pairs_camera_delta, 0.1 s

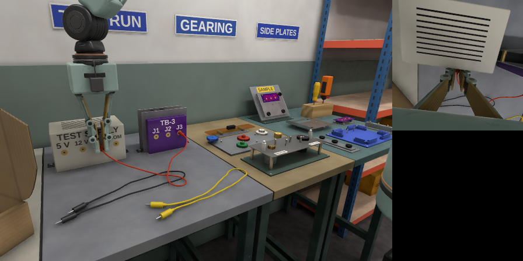R -291 42 741, -1 95 31, 86 -15 49, 11. Base. Camera 355, 1 -95 -31

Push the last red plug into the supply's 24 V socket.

position x=-7 y=-4 z=+12 rotation rx=+0.3 ry=+0.1 rz=+0.2 grip=-10 | base forward=+0 left=+0 turn_left=+0.1
